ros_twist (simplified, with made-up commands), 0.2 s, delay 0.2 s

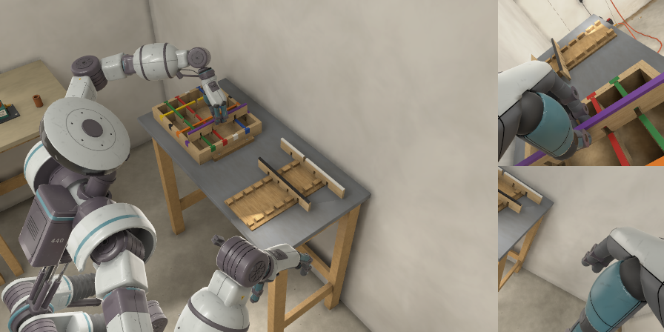R 377 -582 297, 0 0 -100, 100 0 0, 119, tips 21 -14 152, 30 130 154, 6 130 155. L 723 236 102, 3 -5 -100, 2 100 -5, 3, tips 22 -47 153, 33 -70 154, 10 -69 154. Base. Camera -40 -1067 1366, 40 57 -72, 81 -59 -2

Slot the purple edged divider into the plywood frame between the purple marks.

right_twist: {linear: {x: 0.000, y: 0.000, z: 0.000}, angular: {x: 0.00, y: 0.00, z: 0.00}}
right_gripper: {position: 0.119}
right_thumb: {thumb_x: 0.000, thumb_y: 0.000, thumb_z: 0.000}
right_index: {index_x: 0.000, index_y: 0.000, index_z: 0.000}
right_middle: {middle_x: 0.000, middle_y: 0.000, middle_z: 0.000}
left_twist: {linear: {x: 0.005, y: 0.005, z: -0.039}, angular: {x: 0.03, y: 0.06, z: 0.02}}
left_gripper: {position: 0.000}
left_thumb: {thumb_x: 0.000, thumb_y: 0.000, thumb_z: 0.000}
left_index: {index_x: 0.000, index_y: 0.000, index_z: 0.000}
left_middle: {middle_x: 0.000, middle_y: 0.000, middle_z: 0.000}
cmd_vel: {linear: {x: 0.000, y: 0.000}, angular: {z: 0.00}}
